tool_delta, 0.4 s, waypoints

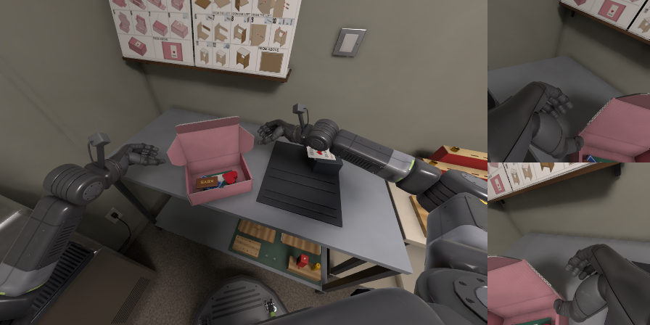R 70 386 496, -81 58 8, 10 0 100, 49, tips 15 15 124, 21 79 125, 4 78 125, -12 79 122, -27 80 109. L -285 384 387, 62 58 52, 64 0 -77, 48, tips 15 -16 125, 21 -79 126, 4 -78 125, -12 -75 122, -28 -80 109. Base. Head -12 44. Camera 1381, 1 73 68, 100 -1 0

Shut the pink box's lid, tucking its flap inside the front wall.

R503525497525501477501t500499500i500500500m500500500r500500500l500501500 L502477499474501523501t500500500i500500500m500499500r499497500l501498500 B500500500
